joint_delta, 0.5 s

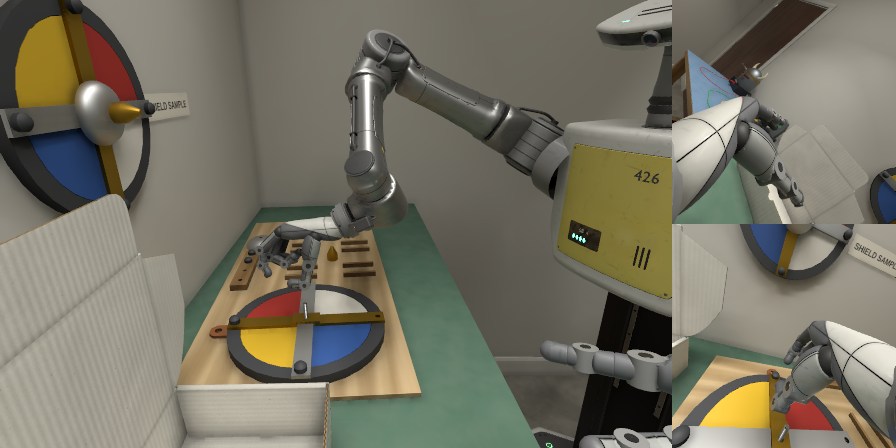R joints 117 49 -117 112 -135 71 -39, 685 -160 131, 48 8 -87, 76 -52 37, 17, tips 16 27 122, 17 74 123, 7 47 80, -11 44 71. L joints 5 29 26 144 -152 59 -81, 538 297 249, 81 -59 2, -58 -81 -9, 104, tips 9 10 133, 25 -112 135, 6 -113 135, -11 -113 131. Torso joints 652. Base. Camera 747 447 452, -26 -90 -34, -96 29 -4

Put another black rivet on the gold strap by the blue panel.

R491598442494476512497501t500500500i500500500m500500500r500500500 L501500501501500502501500 B500500500
